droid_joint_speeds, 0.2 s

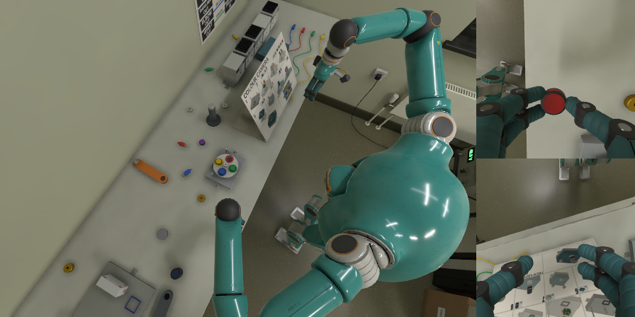R joints 115 75 -75 111 115 -96 -27, 408 -201 310, -1 0 -100, 0 100 0, 50, tips 0 -34 146, 12 33 147, -12 33 147. L joints 49 92 -41 125 -91 81 62, 358 349 102, 0 0 -100, 97 25 0, 20, tips 0 19 145, 12 -19 146, -12 -18 146. Torso joints 464. Base. Camera 277 417 969, 24 -30 -92, -76 -65 2

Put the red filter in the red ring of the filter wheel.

[0.00, 0.00, 0.00, 0.00, 0.00, 0.00, 0.00, 0.60, 0.000, 0.000, 0.000, 0.000, 0.000, 0.000, 0.000, 0.000, 0.000, 0.09, 0.10, 0.12, 0.21, 0.19, 0.10, 0.79, 0.96, 0.000, -0.005, -0.005, 0.000, 0.005, -0.005, 0.000, 0.005, -0.005, 0.000, 0.000, 0.000, 0.00]
